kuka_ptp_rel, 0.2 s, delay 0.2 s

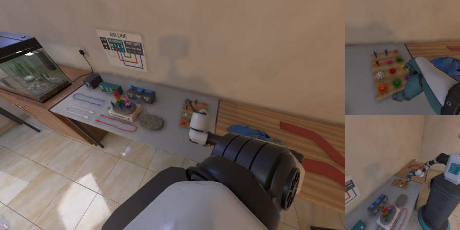R joints -34 47 130 -8 -88 133, 302 -448 131, 46 -3 -89, -6 -100 1, 55, tips 15 -1 124, 15 94 125, 6 44 74, -10 40 66, -21 39 60. Torso joints 408. Base. Head -40 51. Camera 52 -54 705, 48 -40 -78, -64 -77 0

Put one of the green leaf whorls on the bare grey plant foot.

PTP_REL {A1 -0.91, A2 -0.37, A3 -2.59, A4 -0.86, A5 3.63, A6 0.37}
GRIP(28.3)
SET_thumb({thumb_x 0.0, thumb_y 6.2, thumb_z 0.0})
SET_index({index_x 0.0, index_y -3.7, index_z 0.0})
